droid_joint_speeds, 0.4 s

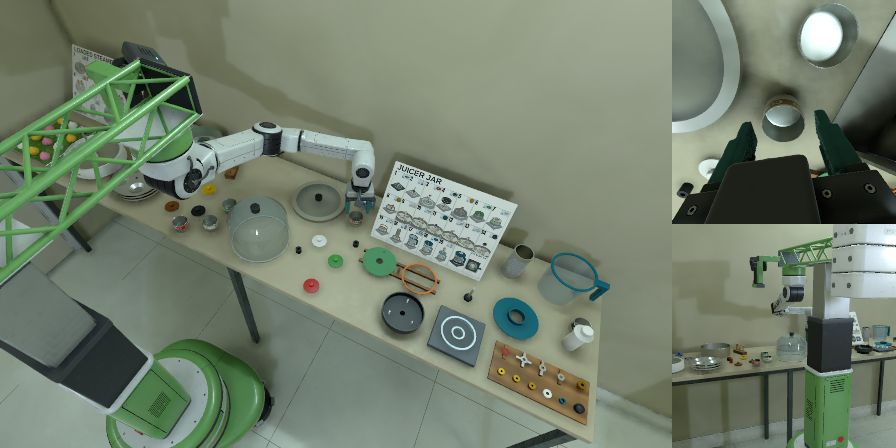R joints 0 70 89 70 -71 -84 -99, 760 -356 890, 0 0 -100, 48 -88 0, 66. Torso joints 485. Base. Camera -126 -640 1977, 57 24 -79, 43 -90 4

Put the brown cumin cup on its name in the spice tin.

[0.01, -0.01, 0.00, -0.02, 0.00, 0.00, 0.03, 0.30, 0.002, 0.000, 0.000, 0.000]
